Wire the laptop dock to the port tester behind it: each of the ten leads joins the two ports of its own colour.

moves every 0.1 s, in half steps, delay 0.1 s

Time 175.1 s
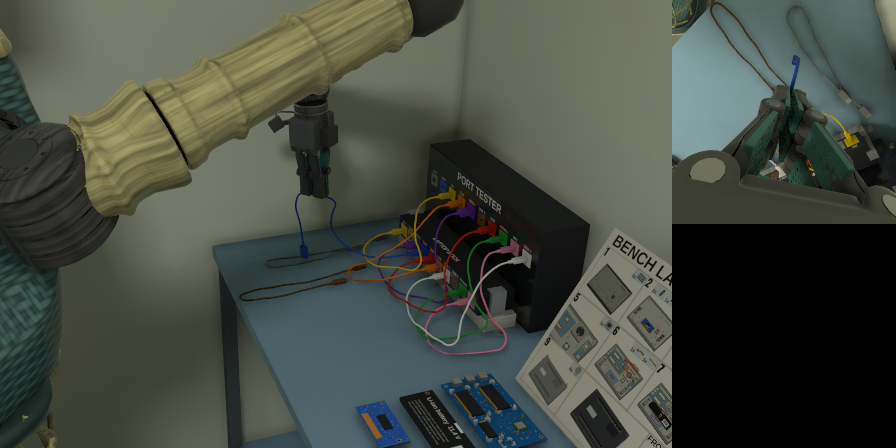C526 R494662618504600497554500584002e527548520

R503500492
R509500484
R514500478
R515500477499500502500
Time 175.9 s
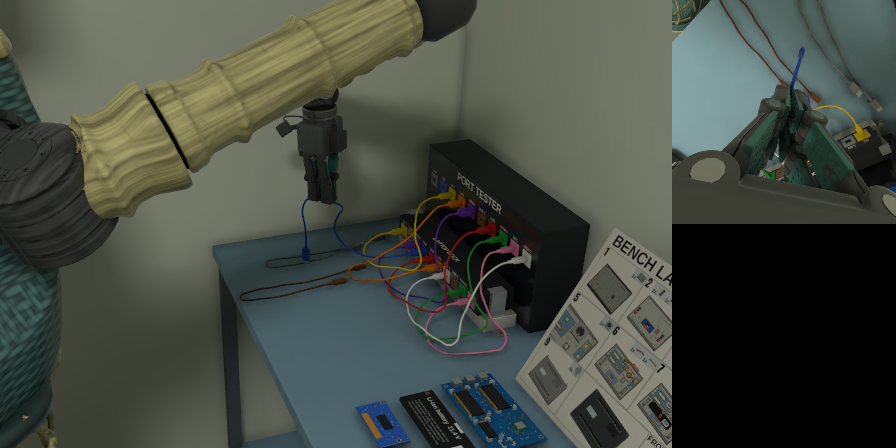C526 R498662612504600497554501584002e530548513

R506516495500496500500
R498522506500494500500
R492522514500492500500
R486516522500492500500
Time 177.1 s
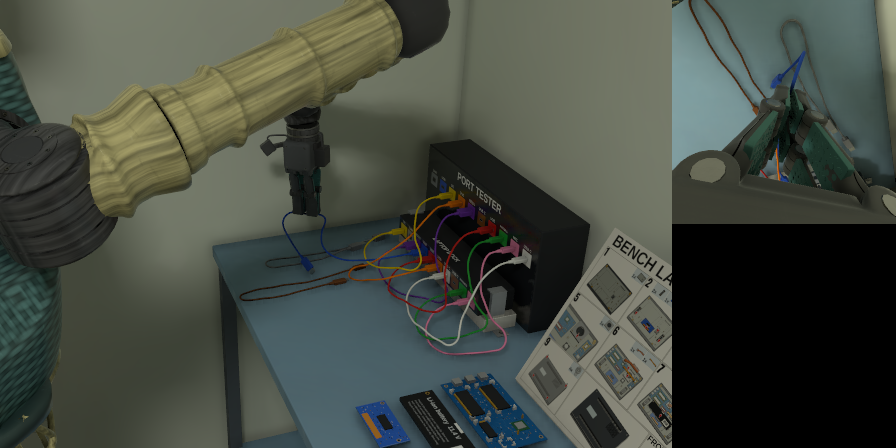C526 R489677626504600497536501593002e523559531

R464554533500492500500
R468556528503492500500
R471558521503494500500
R477556517500496500500
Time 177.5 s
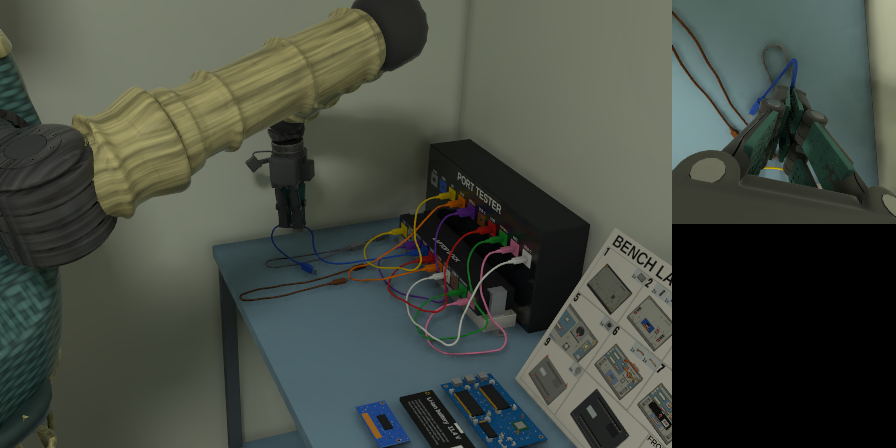C526 R482689634505600497530501595002e518567541

R478558516500496500500
R482558514
R490548507
R496534502
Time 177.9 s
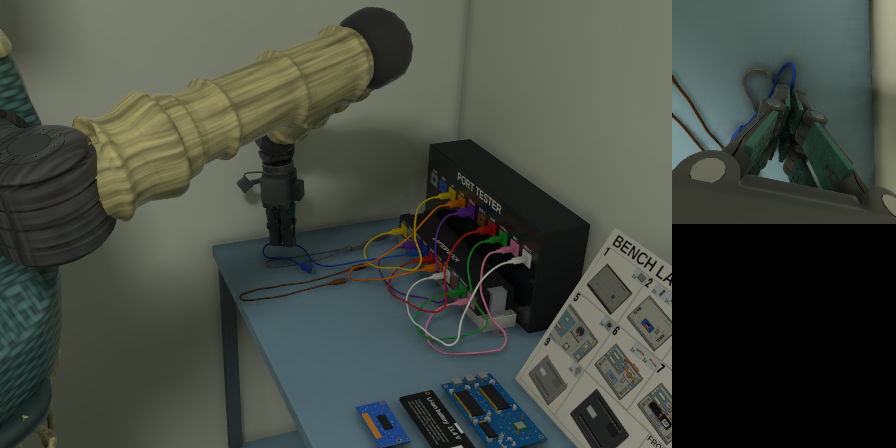C526 R478701637505600497527501596002e514576548

R497516500
hold
hold
hold
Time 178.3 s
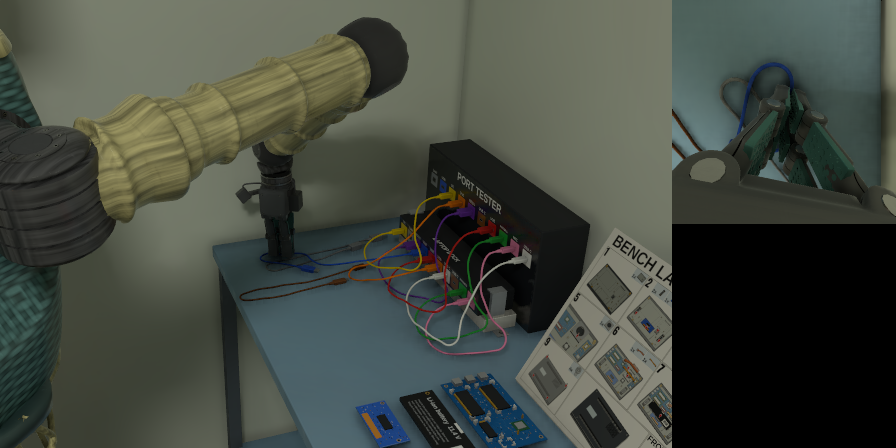C526 R477706638505600498528501596002e513579549

hold
R500500500500500500523
hold
hold
hold
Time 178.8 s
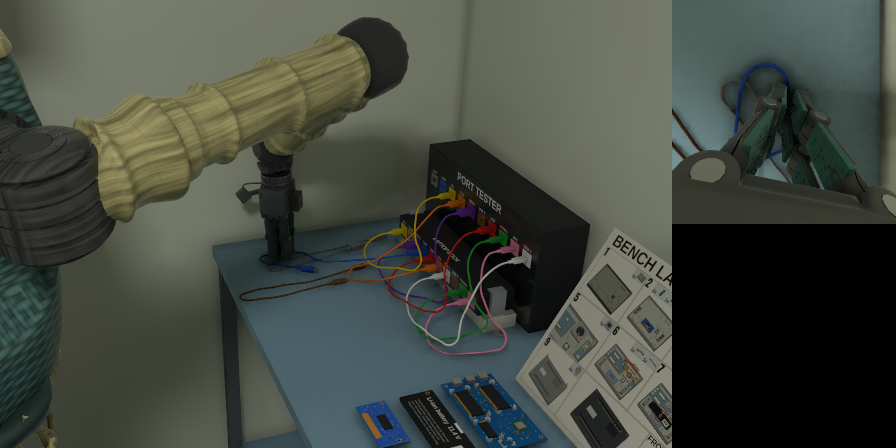C526 R477706638505600498528501596017e513579549

hold
hold
R500492500
R500478500
R504458495
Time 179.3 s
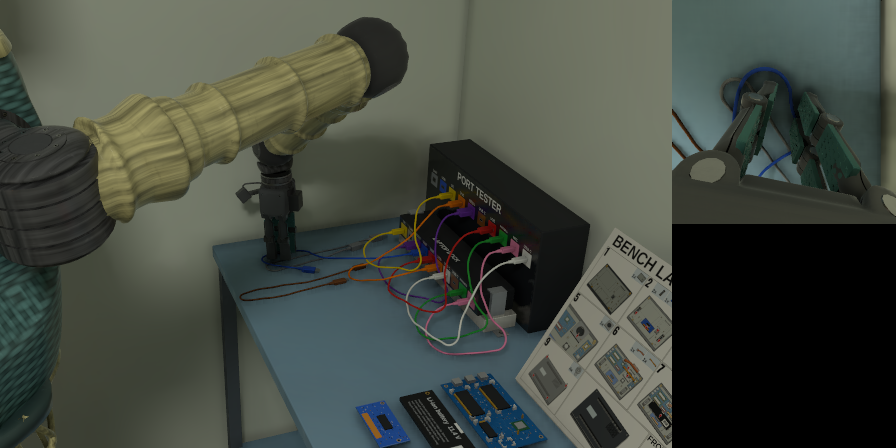C526 R477706638505600498528501596025e513578549

R511440486
R527436468500500503500
R551448440501500506500
R564460426501500506500
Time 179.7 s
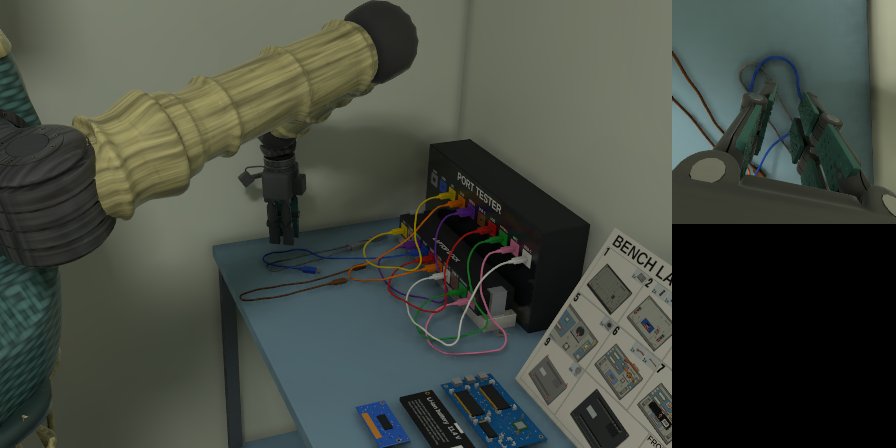C526 R480694634504600498528500596025e517571543

R566468427501500506500
R553474440501500506500
R533482460
R517492481
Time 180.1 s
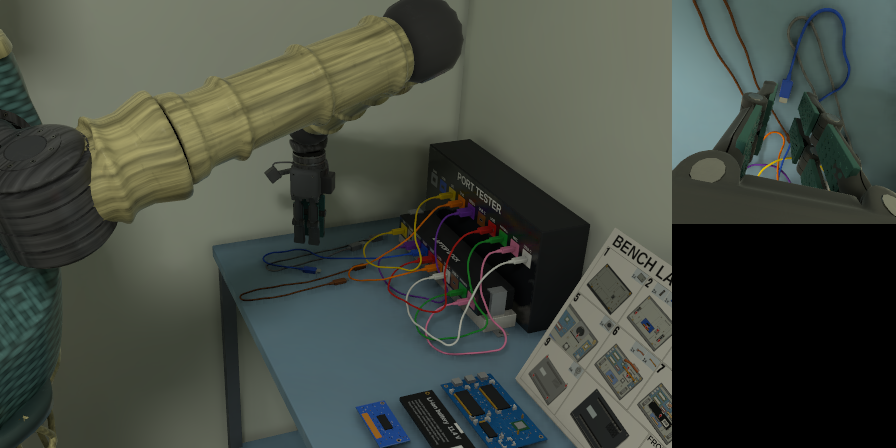C526 R493687619500600500527500596025e529565525

R505498494
hold
hold
R488500509500496500500
